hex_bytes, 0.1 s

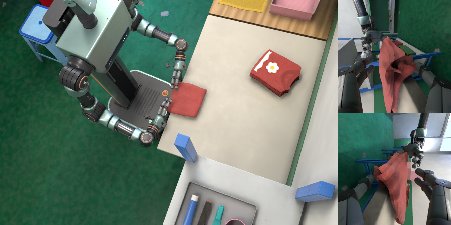R -277 1688 567, 48 24 85, 9 -97 22, 89, tips 0 -54 146, 12 53 147, -12 53 147. L -233 1689 679, -18 34 -93, 12 94 32, 89, tips 0 54 146, 12 -52 147, -12 -53 147. Base. Camera 1695, -15 94 30, 99 16 0

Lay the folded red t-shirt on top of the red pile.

80180C8148008008004A98008008008008008008008008008037F08158008008004AA800800800800800800800800800800800800
